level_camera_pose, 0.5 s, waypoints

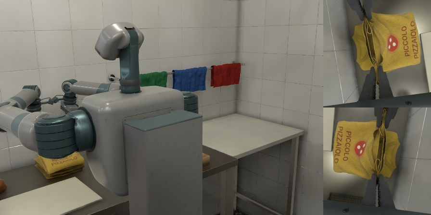R -520 526 1632, -16 99 5, -60 -14 79, 6. L -633 531 1538, 0 99 17, 60 14 -79, 7. Base. Camera 710, -1 24 97, 100 2 0
R370631658484599505440486579006 L342633635500599517560514421007 B500500500

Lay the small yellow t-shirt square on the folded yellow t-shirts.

R367640663479597510441479578006 L339641639496597522559520422007
